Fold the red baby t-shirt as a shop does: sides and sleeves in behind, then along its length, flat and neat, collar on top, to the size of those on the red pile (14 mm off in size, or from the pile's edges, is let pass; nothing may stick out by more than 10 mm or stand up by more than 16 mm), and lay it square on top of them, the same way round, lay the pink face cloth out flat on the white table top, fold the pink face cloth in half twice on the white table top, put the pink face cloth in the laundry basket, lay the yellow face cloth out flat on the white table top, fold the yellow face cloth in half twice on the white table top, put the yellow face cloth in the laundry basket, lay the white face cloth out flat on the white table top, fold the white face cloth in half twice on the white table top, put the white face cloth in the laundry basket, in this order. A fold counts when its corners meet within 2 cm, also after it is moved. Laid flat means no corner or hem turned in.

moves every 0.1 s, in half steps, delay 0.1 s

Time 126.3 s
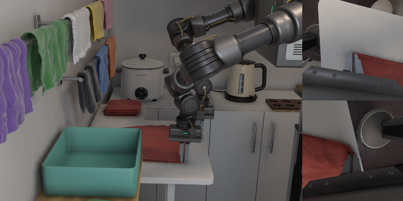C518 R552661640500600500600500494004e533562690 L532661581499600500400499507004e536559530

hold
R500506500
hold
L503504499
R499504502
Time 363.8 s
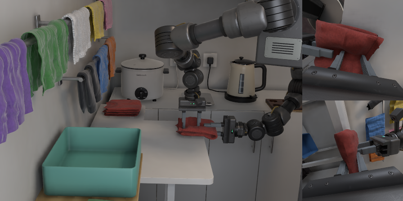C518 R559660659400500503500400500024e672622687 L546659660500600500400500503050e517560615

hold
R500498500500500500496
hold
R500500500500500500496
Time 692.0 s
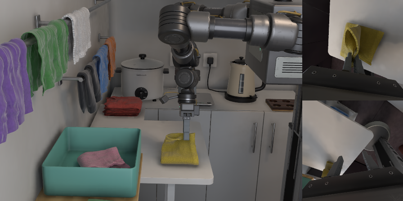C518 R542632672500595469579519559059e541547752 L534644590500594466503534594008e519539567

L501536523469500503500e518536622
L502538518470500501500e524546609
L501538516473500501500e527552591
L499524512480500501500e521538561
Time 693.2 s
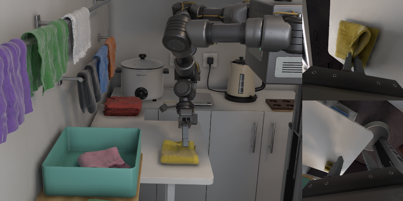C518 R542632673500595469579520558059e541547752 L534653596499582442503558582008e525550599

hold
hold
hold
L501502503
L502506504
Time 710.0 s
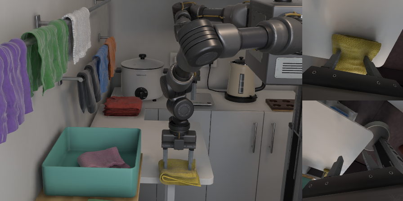C518 R542632672500595469579520558059e541548752 L525658560500600500600500493069e532544517

hold
hold
hold
hold
hold
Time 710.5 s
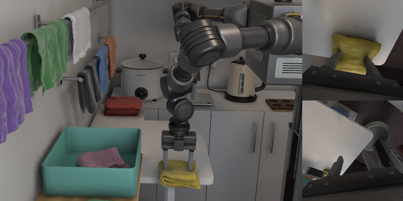C518 R542632672499595469579520558059e541548752 L525658559500600500600500493069e533544516

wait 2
L499468497498484499500e513488482
L500438493498470499500e523486467
L502442490504462498500e534496451
L511470488508462496503e537516447
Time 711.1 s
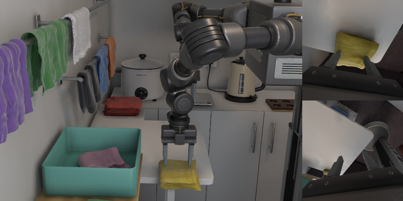C518 R542632672500595469579519558059e541548752 L525651558500600500600500505070e535543513

L512486486511462495500
L511494484512462494504
L510492485512462494500
L510492485512462494500
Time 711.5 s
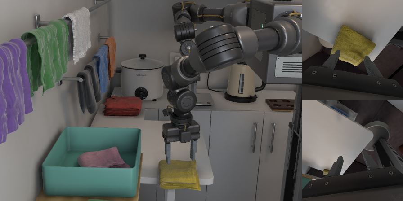C518 R542632672500595469579519559059e541547752 L527648555503600508595495530074e543545503

L512490486513464495500
L513492485513464495500
L510492485512464496500
L510492485511464495503
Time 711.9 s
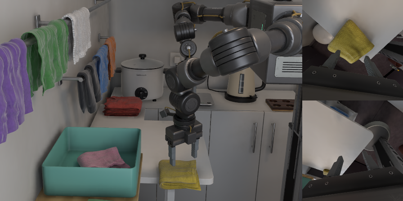C518 R542632672500595469579520558059e541547752 L529646552504598517585488552074e550546495

L507490486512464494500
L510490485512464494500
L510490485513462495500
L510492485513462495500
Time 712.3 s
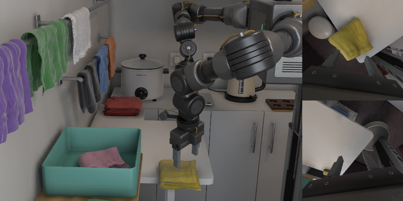C518 R542632672500595469579519558059e541547752 L531644549502597525569480569077e559546489

L509492484513464495500
L509492484512464494503
L509490484511464495500
L509492487512464496500
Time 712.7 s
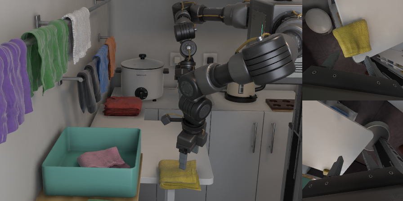C518 R542632672500595469579519558059e541547752 L532643546498594533549472583077e568548483

L509500487515466496500
L511510488519468494500
L511516488521468495500
L511516488521468495500
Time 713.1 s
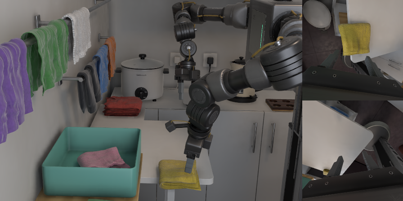C518 R542632672500595469579520558059e541547752 L534643544493590542528461588080e578549478

L511516488522468496500
L509514487522470496500
L511516488521470495500
L511516488519468496500
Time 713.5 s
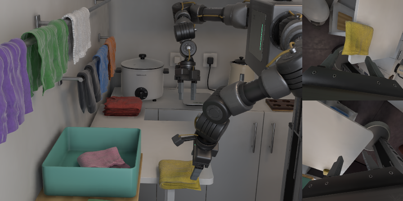C518 R542632672500595469579519558059e541547752 L536646541485584553508448585080e587552475

L509516487519468496500
L509514487522468496500
L509514487522470496500
L509516487522470496500
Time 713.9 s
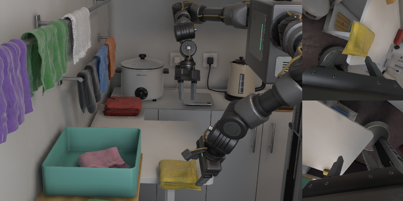C518 R542632672500595469579519558059e541547752 L538649539476576560489437576080e594553473

L509516487521468495500
L509516487521468495500
L507514486519468496500
L509514487519470496500
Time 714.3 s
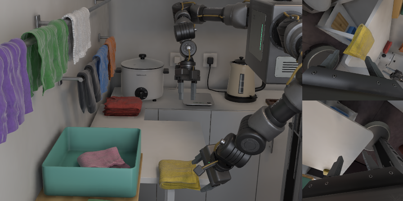C518 R542632672500595469579519558059e541547752 L540652536465569564472427563080e598554473

L506508492514480497500
L502504497
hold
hold
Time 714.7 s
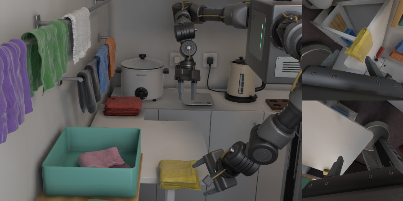C518 R542632672500595469579519558059e541547752 L541654535458564565464423553080e600555473

L500500500
L498506506505500503510
L493516514515500510500
L488528524521500515520
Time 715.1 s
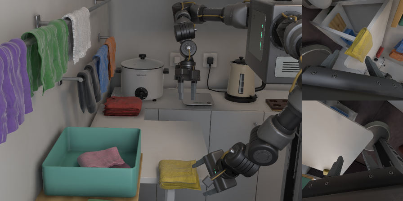C518 R542632672499595469579520558059e541547752 L540655536457562566465422551080e599556473

L486532527523500519500
L488532528523500519510
L489530526526500518500
L486522534521500515500
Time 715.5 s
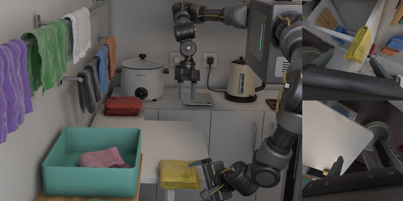C518 R542632672500595469579519558059e541547752 L538661541451546575475411538110e591566476

L479514548513500509500
L471504560507498505500
L467502565505498503500
L477496547503500502493
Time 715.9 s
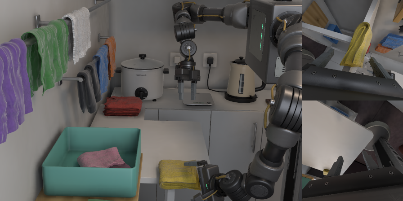C518 R542632672499595469579519558059e541547752 L533663550449536578480407530110e586577481

L489486519
L500476493500500500485
L504472483
L506476485500500500490
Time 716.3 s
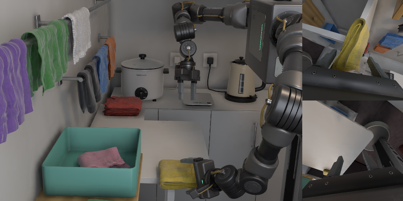C518 R542632672500595469579519559059e541547752 L531660553449534579481406529095e584578482

L505480489
L503484492500500500490
L503486492
L503488495500500500493
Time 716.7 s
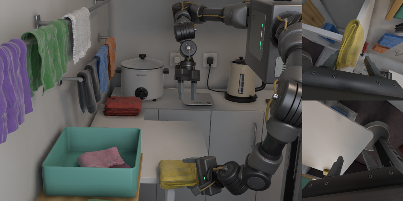C518 R542632672500595469579519558059e541547752 L532657551448535578481406529075e587574480

L502488497
L502490501500500500492
L499490504
hold
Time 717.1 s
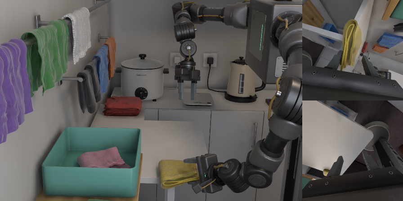C518 R542632672500595469579519558059e541547752 L532654551448535578481406529060e588572479

L499496502
hold
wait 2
L501504498500500500491
L502508497500500500480
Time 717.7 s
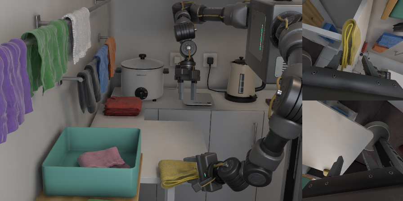C518 R542632672500595469579519558059e541547752 L532654551448534578481406529060e588571478

L502512497
L502512497500500500487
L502512497
L502510497499500502490
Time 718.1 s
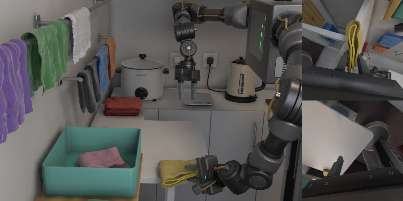C518 R542632672500595469579519558059e541547752 L533656550449534579481406529030e588573479

L502510497
L502510497500500500490
L502512497500500500490
L502510497500500500494
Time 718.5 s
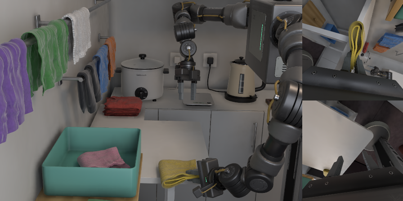C518 R542632672500595469579519558059e541547752 L533658550448534578481406529012e587574480

L501506498500500500494
L500502500500500500494
L500500500500500500495
L500500500500500500495
L501500498500500500495
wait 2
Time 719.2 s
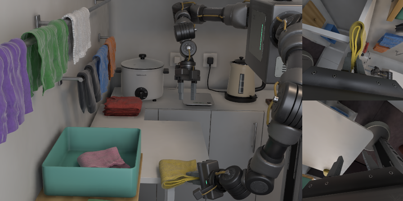C518 R542632672500595469579519558059e541547752 L533659549448534579482406529010e587575480

hold
L500502500
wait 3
L499476509496498495500
L496450517491498492500
L496434524488498489500
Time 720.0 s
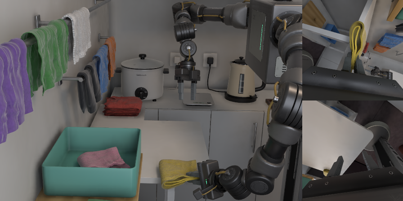C518 R542632672500595469579519558059e541547752 L533658550448535578481406529010e588574479

L496432524487498491500
L494432523487494491500
L492434519486492488500
L491436516486490488500
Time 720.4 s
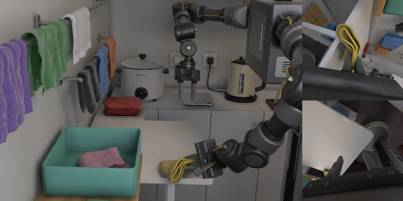C518 R542632672500595469579519558059e541547752 L532645554449545573474411537010e592562475

L491436516486488488500
L491436516486488488500
L491436516485488487500
L491436516485490487500
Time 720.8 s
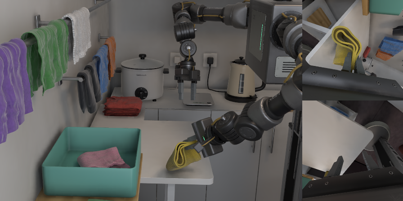C518 R542632672500595469579519559059e541547752 L530633557447555565465416542010e597555473

L490436515486488488500
L482438502489486488500
L474438489491486489500
L469438481492486490500
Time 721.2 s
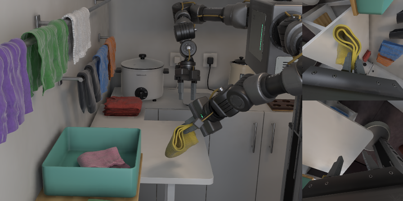C518 R542632672500595469579519558059e541547752 L528620559447564555455423546010e598551473

L469440481491484492500
L469440481492484490500
L469440481492484490500
L469440481494484491500
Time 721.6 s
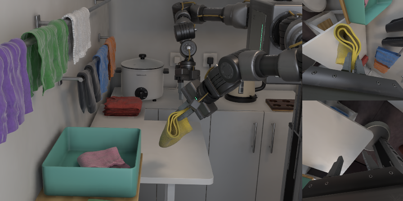C518 R542632672500595469579519559059e541547752 L522608556446570547446428545010e595547473

L469440481494484491500
Re499500502 L469440481492484490500e456466514
L466440479492484490500
L463442469493480493500
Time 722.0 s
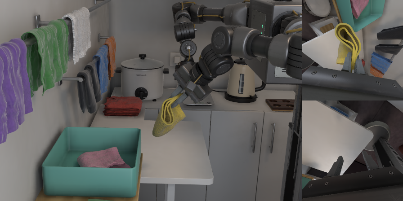C518 R542632672499595469579520558059e541547752 L516596552445574538438433541010e588543474

L457444460496478492500
L454446451497476493500
L454446451499476494500
L455446449498476496500
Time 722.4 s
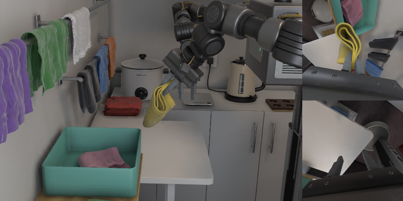C518 R542632672500595469579519558059e541547752 L508585545444578528430437534010e583537477

L454446451496476495500
L454444451497476493500
L453448452499476494500e473462518
L449468455498476496500e479458517
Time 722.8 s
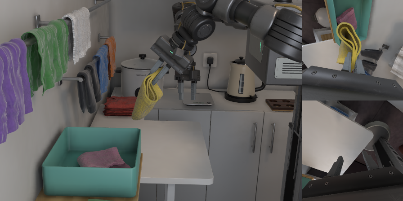C518 R542632672499595469579519558059e541547752 L499574535443580519424440524010e578532479

L442486457498476499500e477460518
L439498458498478499500e475472519
L438500459499478497500
L438500459499478497500
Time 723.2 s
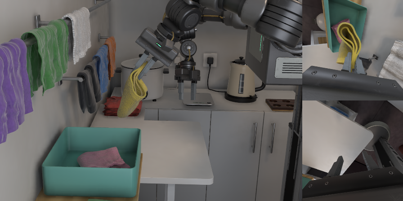C518 R542632672499595469579520558059e541547752 L488570526443581509420442513010e574525482

L443500463501480498500
L464500475500486500500
L486500488
hold
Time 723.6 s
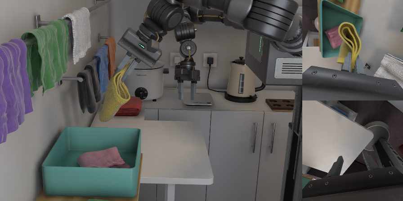C518 R542632672500595469579519558059e541547752 L478570519443582503418443503010e568523486

hold
hold
hold
hold
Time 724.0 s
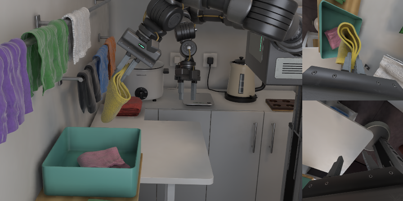C518 R542632672499595469579520559059e541547752 L478570519443582502418443503010e567523486

hold
hold
hold
hold
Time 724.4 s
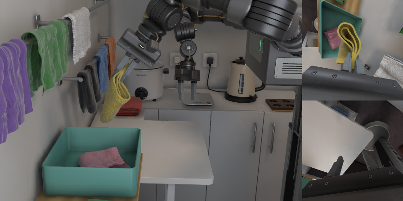C518 R542632672500595469579519558059e541547752 L478570519443582502418443503010e567523486

hold
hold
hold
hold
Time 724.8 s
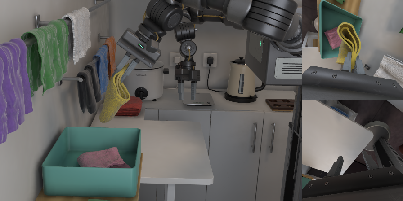C518 R542632672500595469579519558059e541547752 L477570519443582502418443503010e567523486

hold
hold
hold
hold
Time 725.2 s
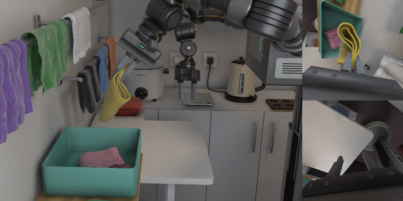C518 R542632672500595469579519558059e541547752 L478570519443582502418443503010e567523486

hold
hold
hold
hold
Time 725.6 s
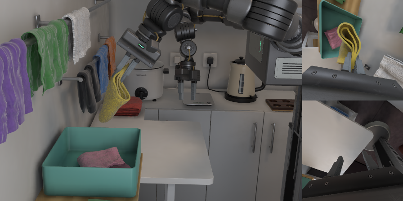C518 R542632672500595469579519558059e541547752 L478570519443582502418443503010e567523486

L484516501502508501500
L471532504502516501500
L461542504501522498500
L459542506500524500500
